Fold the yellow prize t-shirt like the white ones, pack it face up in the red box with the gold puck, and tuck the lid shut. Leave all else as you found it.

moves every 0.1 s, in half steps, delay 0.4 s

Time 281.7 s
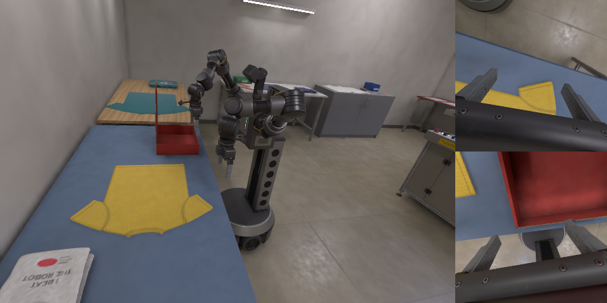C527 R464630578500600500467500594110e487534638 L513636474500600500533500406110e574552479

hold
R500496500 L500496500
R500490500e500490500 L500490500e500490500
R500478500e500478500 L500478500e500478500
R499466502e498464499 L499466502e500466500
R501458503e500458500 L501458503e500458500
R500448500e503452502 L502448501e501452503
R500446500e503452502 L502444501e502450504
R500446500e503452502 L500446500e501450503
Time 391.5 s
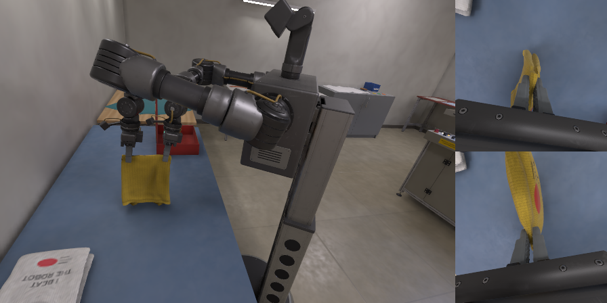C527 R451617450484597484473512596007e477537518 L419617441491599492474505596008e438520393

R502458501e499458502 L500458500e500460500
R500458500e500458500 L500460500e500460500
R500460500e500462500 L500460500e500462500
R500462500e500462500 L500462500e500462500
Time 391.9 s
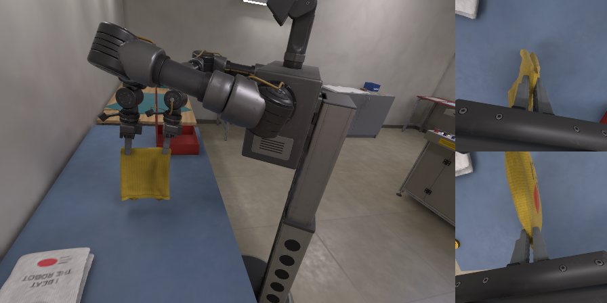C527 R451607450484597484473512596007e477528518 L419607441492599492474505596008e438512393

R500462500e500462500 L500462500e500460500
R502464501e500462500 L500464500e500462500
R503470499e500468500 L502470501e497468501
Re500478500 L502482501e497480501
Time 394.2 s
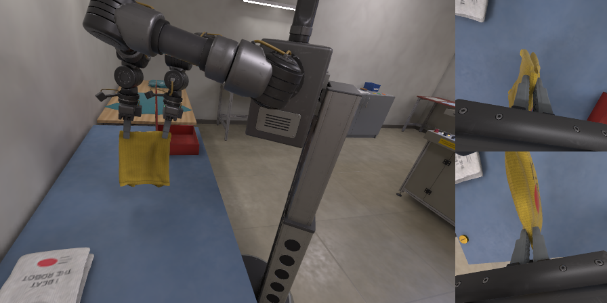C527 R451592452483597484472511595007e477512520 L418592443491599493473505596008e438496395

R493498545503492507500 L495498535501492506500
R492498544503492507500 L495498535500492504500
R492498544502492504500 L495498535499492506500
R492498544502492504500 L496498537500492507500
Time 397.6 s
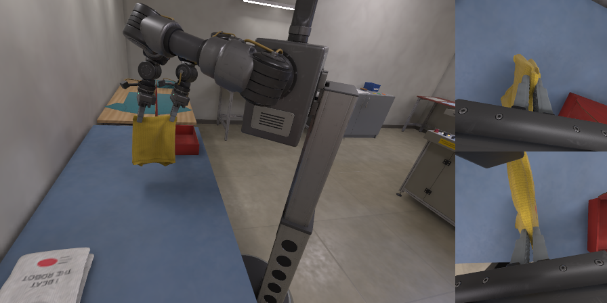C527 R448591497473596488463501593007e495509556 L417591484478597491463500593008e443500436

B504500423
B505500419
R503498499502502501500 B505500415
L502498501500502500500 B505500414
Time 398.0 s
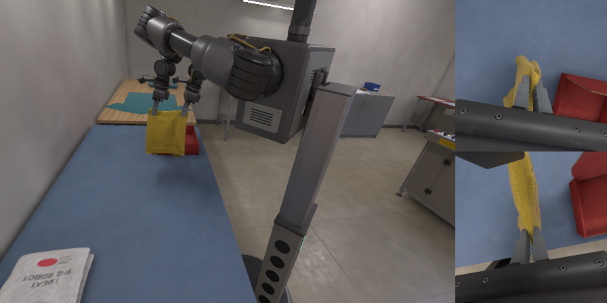C527 R459591517471596493479501598007e515509568 L425591511476597495479500598008e443500459

L502500501 B505500414
R503498499500500500500 B505500413
B505500414
B504499416
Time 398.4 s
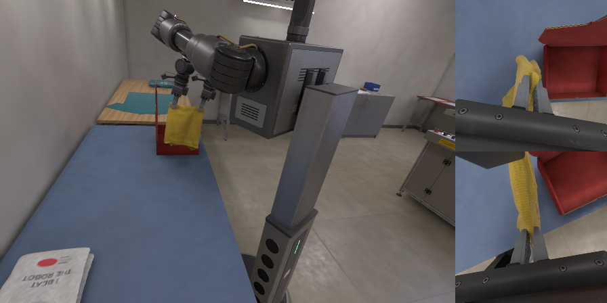C527 R477591541470595500503500600007e544509578 L443591542475597501502500600008e448500488

B505499417
B504500422
B504500428
B504500432
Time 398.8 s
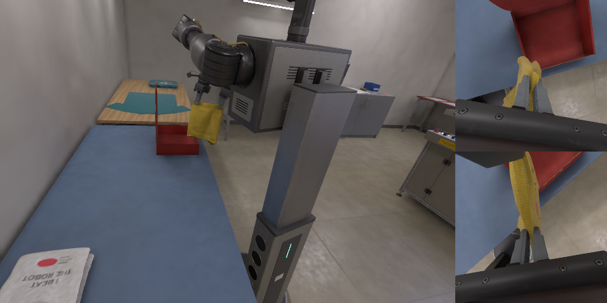C527 R503591561471595508527500596007e576509580 L470591571476597507527500596008e462500516

B504500438
L497498498 B503500444
R498500499 B503500451
B503500459
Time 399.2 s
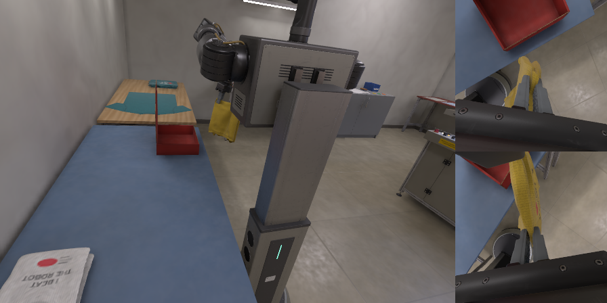C527 R531591574474595514549500587007e606509575 L501591590478597512549500587008e480500539

R497498498 L497500498 B502500466
R496498500500500500500 B501500475
B501500484
L496500500
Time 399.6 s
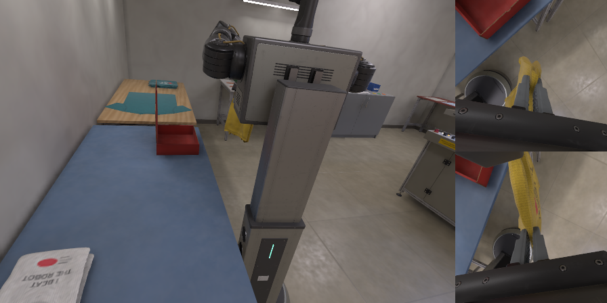C527 R552591579476595518562500578007e626509567 L525591600481597515563500578008e496500553

R497500498 L496500500 B504500498
B510500500
B519500500
B528500500
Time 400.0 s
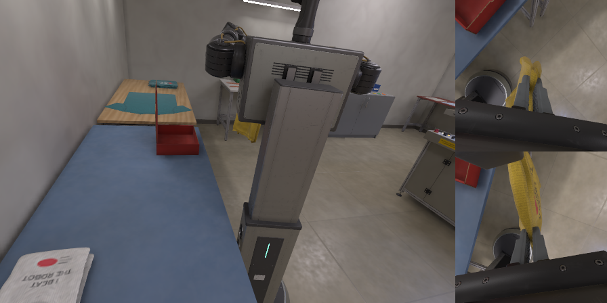C527 R561591580478595520568500573007e635509563 L537591603482597517569500573008e504500559

B536500500
B543500500
B549500500
B556500499
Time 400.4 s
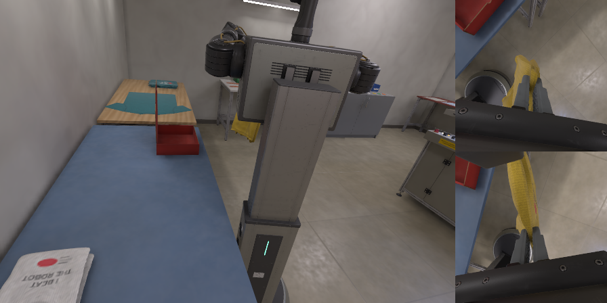C527 R561590582478595521568500573007e635509567 L537590606482597517569500573008e504500563

B560500499
B563500500
B566500500
B567500500
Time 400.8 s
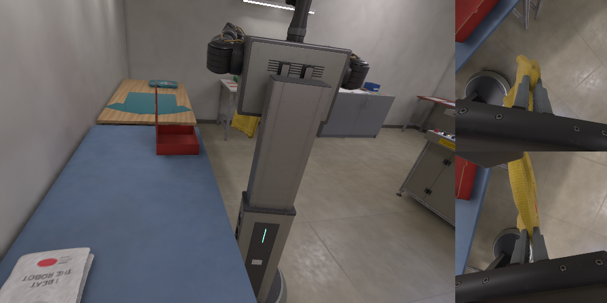C527 R561591601478595520568500573007e634510584 L536591624482597517569500573008e503500580

B566500500
B565500500
B561500500
B559500500
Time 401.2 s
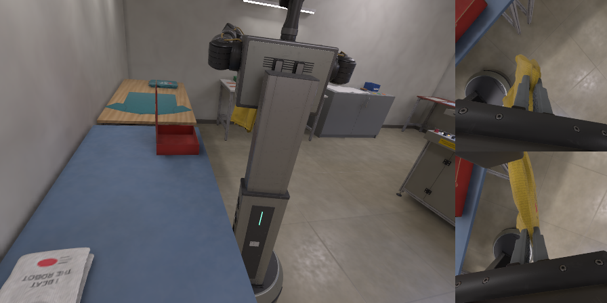C527 R560591627478595520568500573007e634509610 L536591650482597517569500573008e503500606

B554500500
B547500500
B541500500
B533500500
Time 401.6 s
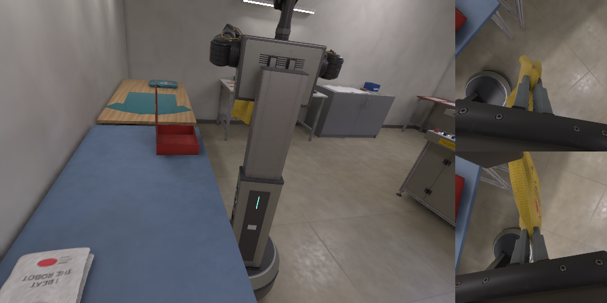C527 R560591651478595520568500573007e633509637 L535591674482597517569500573008e502500633

B525500500
B516500501
hold
B502500505
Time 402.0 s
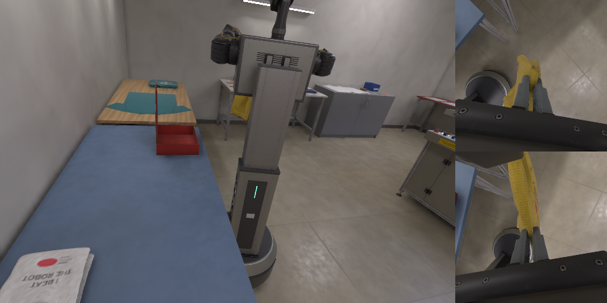C527 R559591675478595520568500573007e633509657 L535591698482597517569500573008e502500654

B501500513
B501500524
R496500502 L494502501500498500500 B502500534
L493502503 B503500543
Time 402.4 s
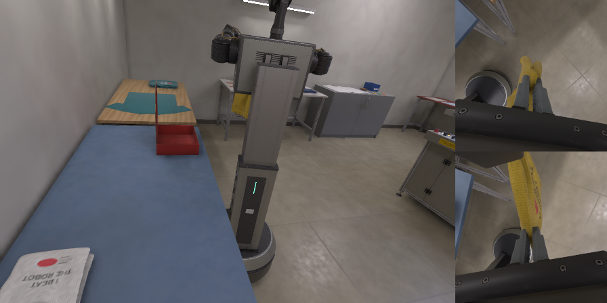C527 R559591683478595520568500573007e633509665 L535591706482597517569500573008e502500661

R494500501 B503500550
L496500500 B504500558
B505500566
R498498496 B505500572
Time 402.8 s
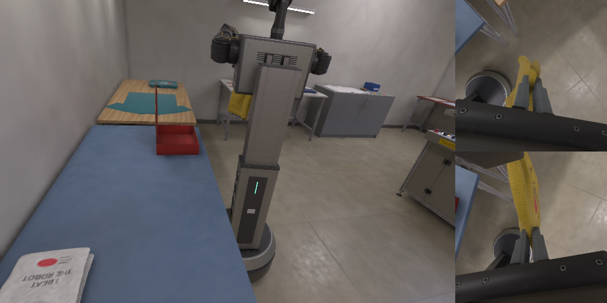C527 R552591682477595519564500577007e626510670 L526591703481597516564500577008e495500658

B505500576
B505500581
B505500583
L499498497 B506500585
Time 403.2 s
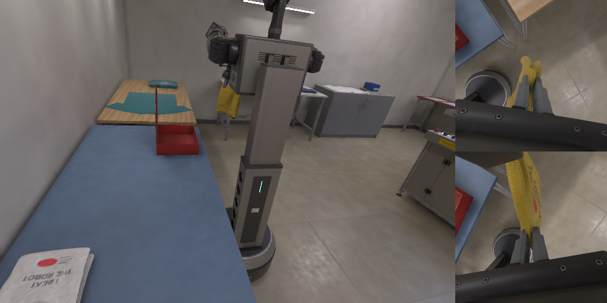C527 R530591681474595515550500586007e605509681 L500591698478597512550500587008e478500648

B506500583
B506500584
B505500580
B506500578
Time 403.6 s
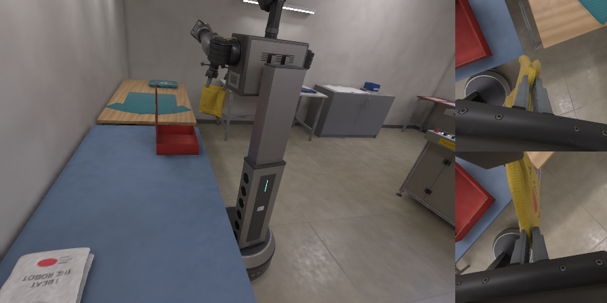C527 R500591673471595508529500596007e574510690 L468591682476597507529500596008e458500628

B505500572
B505500566
B504500559
B504500551
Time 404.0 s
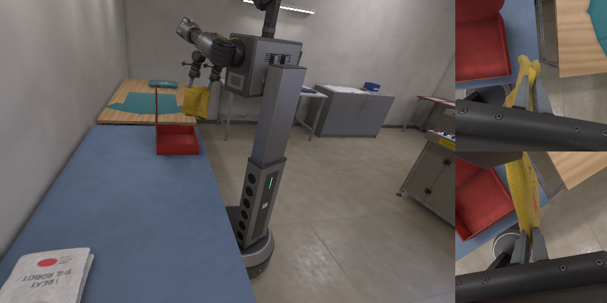C527 R473591657470595501506500600007e540509691 L439591659475597501505500600008e442500604

R503498502 L503498502 B503500543
B502500533
B502500523
R503498502 L502500504 B501500512
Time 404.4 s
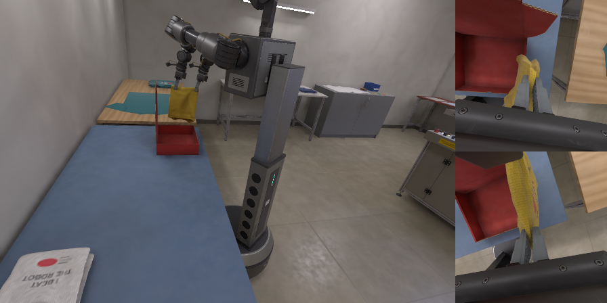C527 R454591640471595496486500599007e513509687 L420591635476597496486500599008e434500582

R504500505
L502500504
R503500502
hold
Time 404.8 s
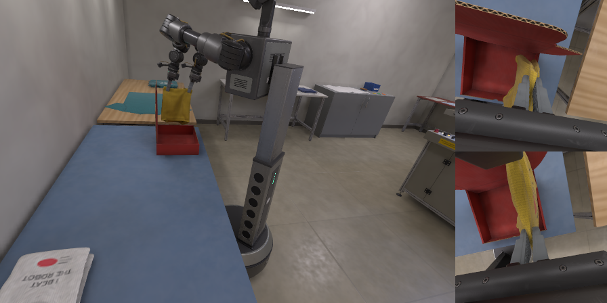C527 R445591630471595493476500597007e499509682 L412591621476597494476500597008e432500570

hold
hold
hold
hold
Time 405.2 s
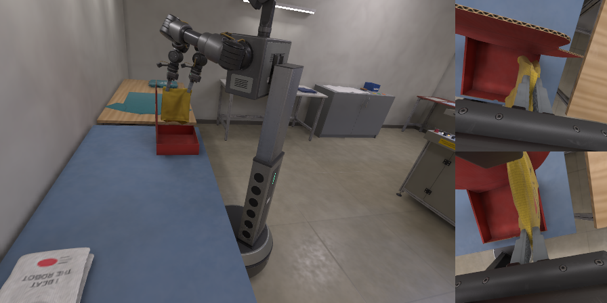C527 R445591630471595492475500597007e499510682 L412591621476597494475500597008e432500570

hold
hold
hold
hold
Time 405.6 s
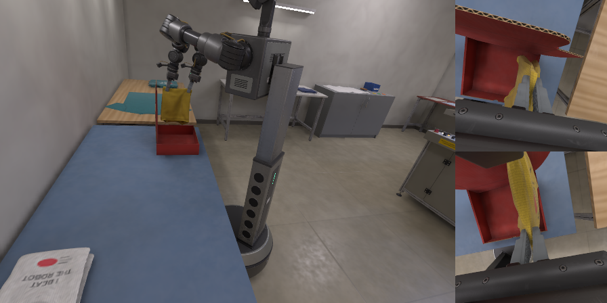C527 R445591629471595492475500597007e499510682 L412591621476597494475500597008e432500570

hold
hold
hold
hold
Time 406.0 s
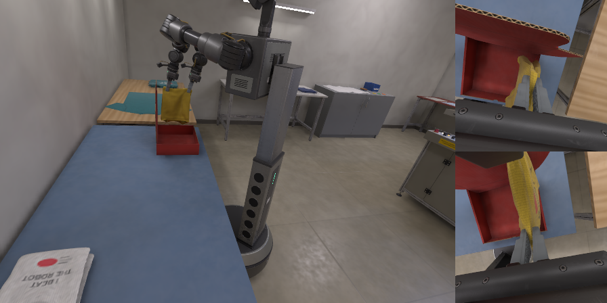C527 R445591630471595492476500597007e499510682 L412591621476597494475500597008e432500570

hold
R499500506502500501500 L499500506502500501500
R497500512506500501500 L497500512505500503500
R495500523510502504500 L496500521510500504500
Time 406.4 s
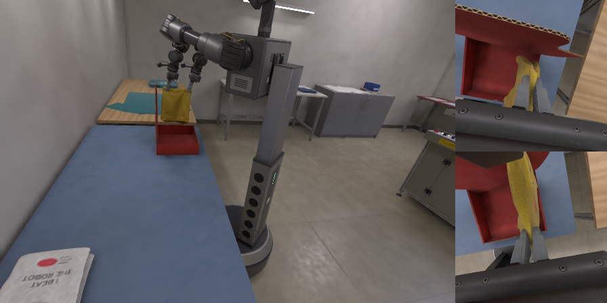C527 R445591630471595492476500597007e499510682 L412591621476597494475500597008e432500570

R492500528513502506500 L493500526513502506500
R491500534516502505500 L491500534517502506500
R489502540520502505500 L489502540519502507500
R490502543522502506500 L488504542521502508500
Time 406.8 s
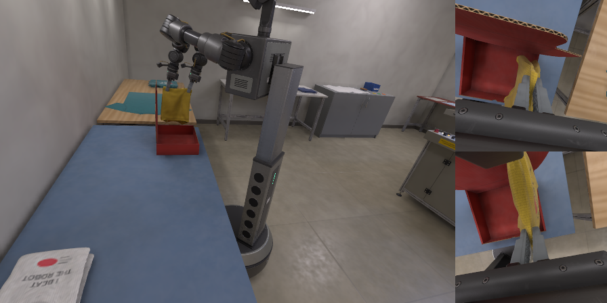C527 R445591631471595494476499597007e499509682 L412591622475597495475499597008e432500570

R490504543521502508500 L489504540520502510500
R491506541521502508500e492480486 L491506541521502508500
R491508541522502506500e489472479 L491508541521502508500
R491510541522504506500e488480478 L491512541523502509500
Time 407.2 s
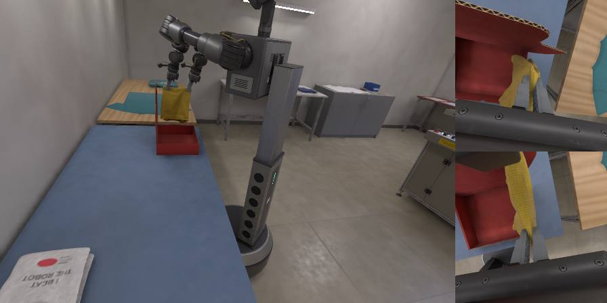C527 R443591637468595504477488597007e498508682 L410591629472596505477488596008e431501569

R492514540522504506500 L490516539523504509500
R495518535519504507500 L492518535519504507500
R495520527516502505500 L495518527515502507500
R496516521511502505500 L496514521511500505500
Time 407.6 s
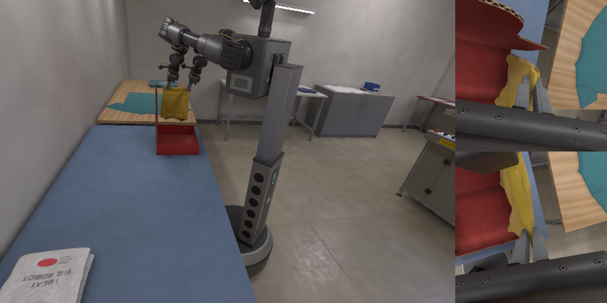C527 R441593646463591518480473594007e497505679 L408593637467593518479474594008e430504569

R499510516508500502500 L498512515510500504500
R500504507
R502500501502500501500
hold
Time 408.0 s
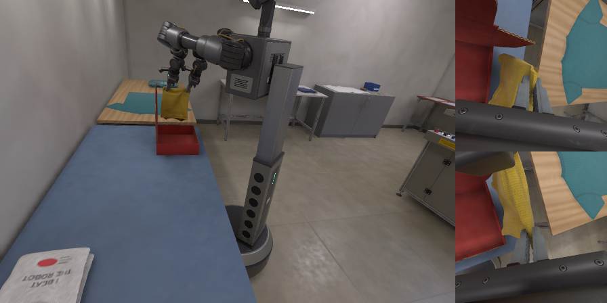C527 R439596652460587530483461591007e495506676 L407596644463588530482461591008e429508568

hold
R500500500
hold
hold
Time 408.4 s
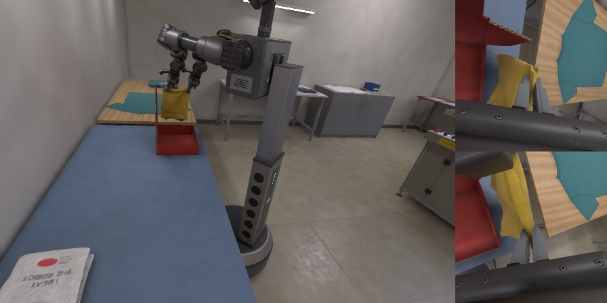C527 R439597655459585533484458589007e495507676 L406597646462586534483457589008e428510567

hold
hold
hold
hold
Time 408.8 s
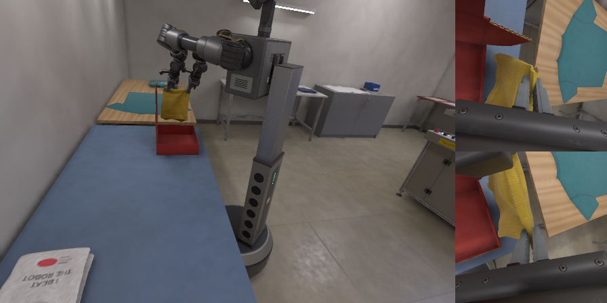C527 R439597655459585533484458589007e494507676 L406597646462586534483457589008e428510567

hold
hold
hold
hold
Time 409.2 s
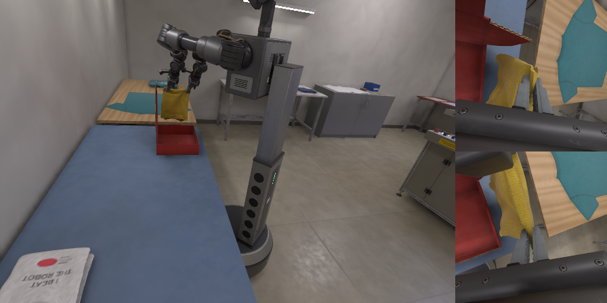C527 R439597654459585533484458589007e494507676 L406597646462586534483457589008e428510567

hold
hold
hold
hold
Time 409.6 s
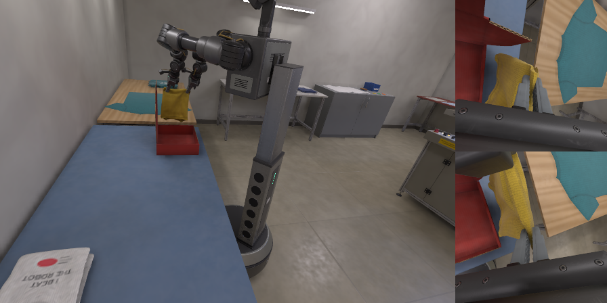C527 R439597654459585533484458589007e494507676 L406597646462586534483457589008e428510567

hold
L500500500
R502506501502500501500 L500506500501500503500
R501512503 L501514503
